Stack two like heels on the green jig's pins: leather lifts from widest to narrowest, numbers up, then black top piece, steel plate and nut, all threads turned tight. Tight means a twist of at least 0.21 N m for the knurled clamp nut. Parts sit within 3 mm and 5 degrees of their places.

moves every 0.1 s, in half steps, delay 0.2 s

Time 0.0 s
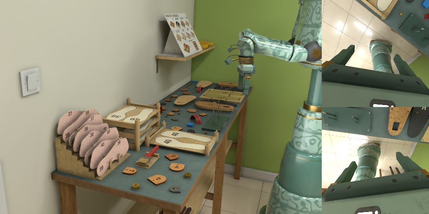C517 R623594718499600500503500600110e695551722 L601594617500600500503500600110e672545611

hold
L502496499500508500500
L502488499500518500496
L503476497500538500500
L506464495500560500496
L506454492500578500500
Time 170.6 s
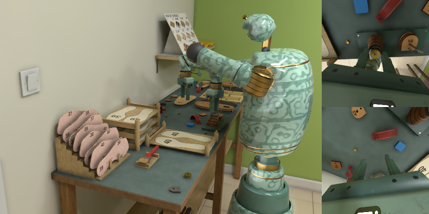C517 R540628705502600500541500409052e598589743 L578638674499600499554501584036e544550620

L502498499500472500500
hold
L500500500500502500464
hold
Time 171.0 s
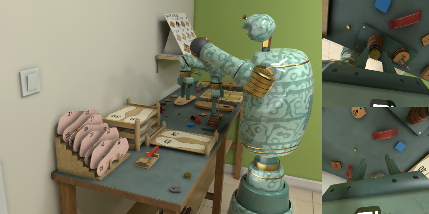C517 R540628705502600500541500409052e598589743 L578638674499600499514501599036e548544621

L502498499500500500500
hold
L503498500500508500500
L503498500500546500500
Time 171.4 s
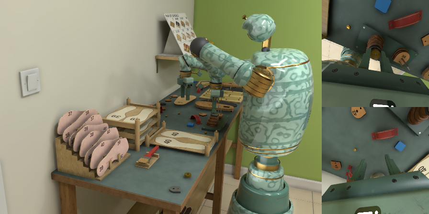C517 R540628704502600500541500409052e598589743 L578638674499600499514501599025e548544621

L503498500500590500500
L503498500499612498500
L502498499499618498500
L502498499499618498500
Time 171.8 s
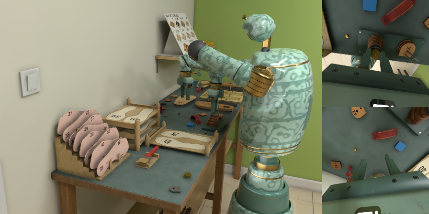C517 R540628705502600500541500409052e598589743 L578638674499600499553501585025e546547620

L502498499499618498500
L502498499497616500500
L502498499497616500500
L502498499497616500500
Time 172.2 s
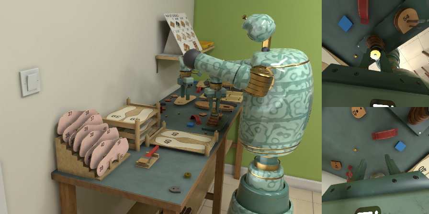C517 R540628705502600500541500409052e598589743 L578638674499600500599501517025e541557618

L499498498499616498500
L499498498499618498500e491550492
L499498498497618500500
L499498498497616500500
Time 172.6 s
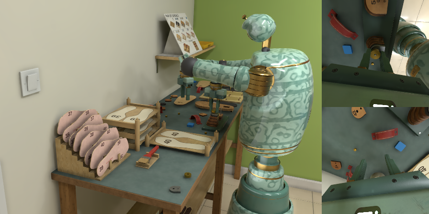C517 R540628705502600500541500409052e598589743 L578638674499600500579501438025e538566617

L499498498497616500500
L497498500497616500500
L497498500497618500500e502546496
L497498500497618500500
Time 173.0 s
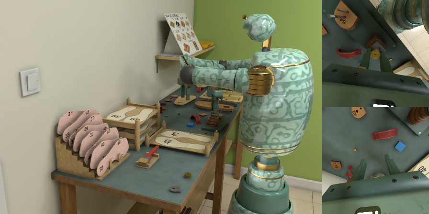C517 R540628705502600500541500409052e598589743 L578638674499600499507500400025e537575615

L498498501499616498500
L498498501500616500500
L498498501500616500500e509544498
L498498501500618500500
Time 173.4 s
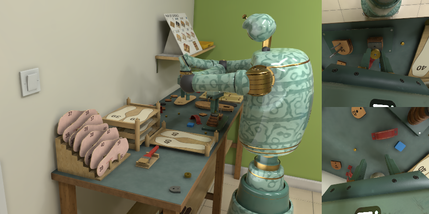C517 R540628704502600500541500409052e598589743 L578638674499600499431499428025e538584614

L498498501500618500500
L500498503499618498500e514542501
L500498503499616498500
L500498503499616498500
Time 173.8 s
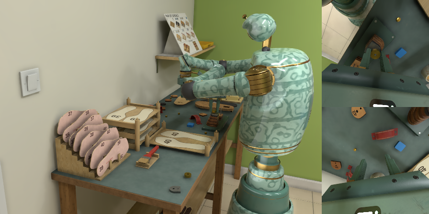C517 R540628704502600500541500409052e598589743 L578638673499600499400499504025e540593614

L500498503499610498500
L501498502499572498500e514528501
hold
hold
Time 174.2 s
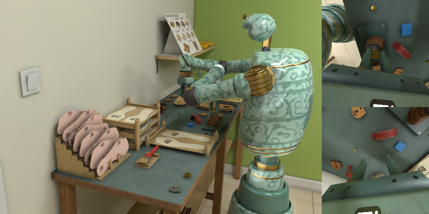C517 R540628704502600500541500409052e598589743 L578638674499600499432500573025e543600614

L501498502500500500500
L501498502500500500511
hold
hold
hold
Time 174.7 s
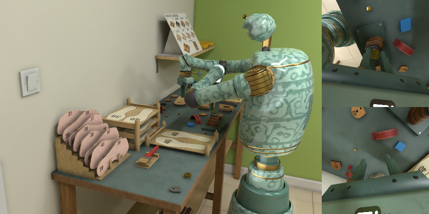C517 R540628704502600500541500409052e598589743 L578638674499600499436500577030e544602614

L502500499500492500500
L502500499500456500500
L502500499503416500500
L500498500503394500500
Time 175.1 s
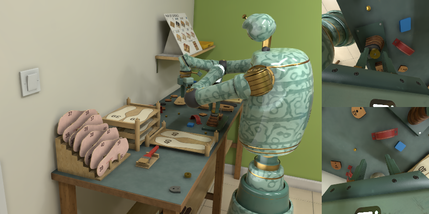C517 R540628705502600500541500409052e598589743 L578638674499600499435500576036e544602614

L500498500500390500500e487464500
L500498500500390500500
L503500500501392502500
L502500499501392502500
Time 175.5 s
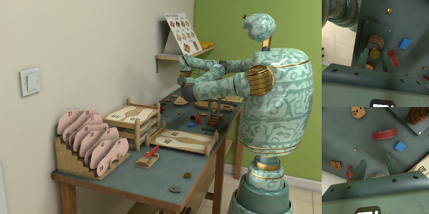C517 R540628704502600501541500409052e598589743 L577638674499600499402499518036e541595614

L502498499501398502500e491468502
L500498500500434500500
L502498499502474499500
hold
